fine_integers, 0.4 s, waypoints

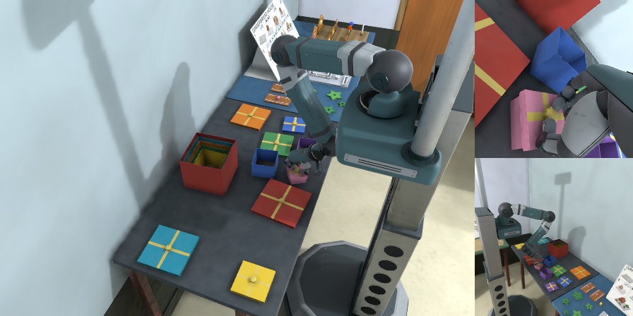R 298 -75 38, 2 -15 -99, 99 -16 5, 6, tips 18 31 106, 18 61 108, 6 43 70. Base. Camera 55 996 1213, 30 -64 -71, -92 -38 -4
29839,-7520,3812,22926,19517,-1201,639,1824,3099,10570,1836,6147,10765,646,4329,7026,0,0,0

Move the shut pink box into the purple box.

29818,-7822,4627,22929,19518,-1204,0,1726,3324,10483,1836,5647,10565,647,4334,6608,-8,0,8
